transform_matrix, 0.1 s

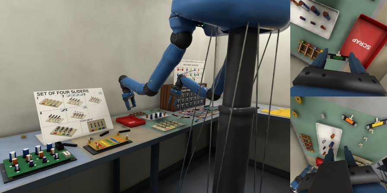R 549 -28 121, 9 34 -94, -68 -67 -30, 36. L 579 317 103, -7 -28 -96, -60 78 -18, 66. Base. Camera -761 765 408, 91 -38 -15, -38 -92 2
right matrix: 0.729 -0.679 0.086 0.549 -0.662 -0.668 0.339 -0.028 -0.173 -0.304 -0.937 0.121; gripper: 0.036
left matrix: -0.794 -0.604 -0.073 0.579 -0.565 0.777 -0.279 0.317 0.225 -0.180 -0.958 0.103; gripper: 0.066
base: 0.000 0.000 0.000

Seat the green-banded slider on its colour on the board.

right matrix: 0.870 -0.489 0.061 0.539 -0.460 -0.761 0.457 -0.003 -0.177 -0.426 -0.887 0.132; gripper: 0.025
left matrix: -0.621 -0.783 0.004 0.558 -0.720 0.569 -0.397 0.268 0.309 -0.250 -0.918 0.108; gripper: 0.056
